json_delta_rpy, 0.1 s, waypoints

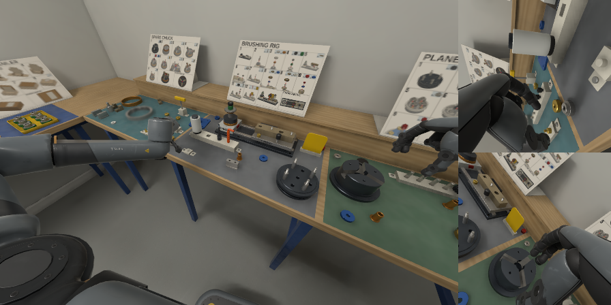R 500 -340 1087, 0 0 -100, 99 17 0, 62, tips 17 7 124, 27 86 125, 6 86 125, -13 40 67. L 612 450 934, 18 68 -71, -98 11 -14, 24, tips 17 -18 123, 26 -73 125, 6 -44 75, -13 -40 66. Base. Head 15 42. Camera 130 22 1342, 72 19 -67, 26 -97 0

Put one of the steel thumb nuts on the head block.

{"right": {"position": {"x": 0.8, "y": 0.7, "z": -0.2}, "rotation": {"roll": -0.1, "pitch": 0.3, "yaw": -0.4}, "thumb": {"thumb_x": -0.1, "thumb_y": 0.2, "thumb_z": 0.0}, "index": {"index_x": 0.1, "index_y": 0.4, "index_z": 0.0}, "middle": {"middle_x": 0.0, "middle_y": 0.2, "middle_z": 0.0}, "ring": {"ring_x": 0.0, "ring_y": 0.0, "ring_z": 0.1}}, "left": {"position": {"x": 12.8, "y": -4.9, "z": -17.1}, "rotation": {"roll": -0.1, "pitch": 0.1, "yaw": -0.4}, "thumb": {"thumb_x": 0.0, "thumb_y": -0.5, "thumb_z": 0.0}, "index": {"index_x": 0.1, "index_y": -1.1, "index_z": -0.3}, "middle": {"middle_x": 0.0, "middle_y": 0.0, "middle_z": -0.2}, "ring": {"ring_x": 0.0, "ring_y": -0.2, "ring_z": 1.0}}, "base": {"forward": -0.1, "left": 0.0, "turn_left": 0.0}, "head": {"pan": 0.2, "tilt": 0.0}}
